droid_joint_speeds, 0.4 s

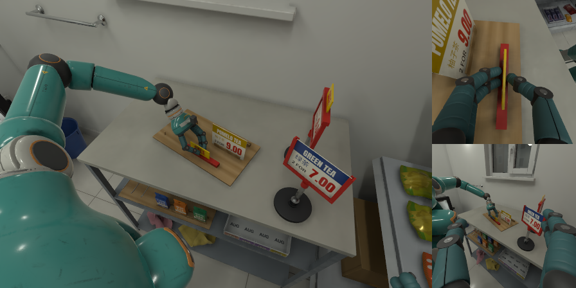R joints 9 53 33 137 124 -59 55, 321 -195 1170, 34 94 -7, 94 -33 8, 126, tips 0 -75 146, 12 74 147, -12 74 147. L joints 39 92 -51 103 -49 45 -164, 419 333 868, 19 -61 -77, -95 -32 1, 8, tips 0 13 146, 12 -12 147, -12 -12 147. Torso joints 471. Base. Camera 176 -114 1487, 38 53 -76, 82 -57 1

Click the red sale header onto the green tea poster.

[0.00, 0.00, 0.00, 0.00, 0.00, 0.00, 0.00, 0.00, 0.000, 0.000, 0.000, 0.000, 0.000, 0.000, 0.000, 0.000, 0.000, 0.00, 0.00, 0.00, 0.00, 0.00, 0.00, 0.00, 1.00, 0.000, -0.015, 0.000, 0.000, 0.020, 0.001, 0.000, 0.018, 0.000, 0.000, 0.000, 0.000, 0.000]
